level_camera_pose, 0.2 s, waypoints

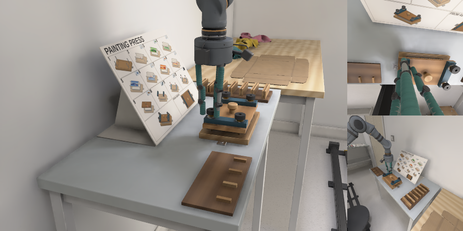R 100 333 863, 0 100 1, -45 -1 89, 34. Base. Camera 416, -1 37 93, 100 2 0
R525583466500600501455499589034 B500500500

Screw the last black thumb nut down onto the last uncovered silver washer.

R525583466500600500417499555034
